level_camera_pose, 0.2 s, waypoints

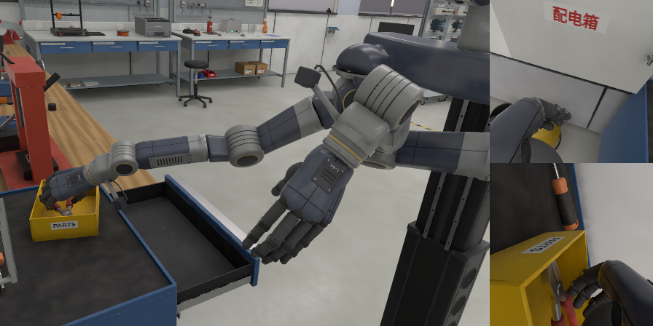R -437 572 931, -44 74 51, -80 -7 -60, 41, tips 14 18 124, 22 76 125, 5 73 126, -12 66 122, -27 68 109. L 56 312 510, -46 79 41, 33 -27 90, 96, tips 15 12 123, 21 -106 124, 4 -106 125, -13 -107 122, -28 -104 102. Camera 729, 3 41 91, 100 -8 0
R391643483456574551420493440041t500500500i500500500m500500500r500500500l500500500 L514578377454579541533473590096t500500500i500500500m500500500r500500500l500500500

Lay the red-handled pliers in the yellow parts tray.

R391648483456574551420493440026t504535489i499478494m500485495
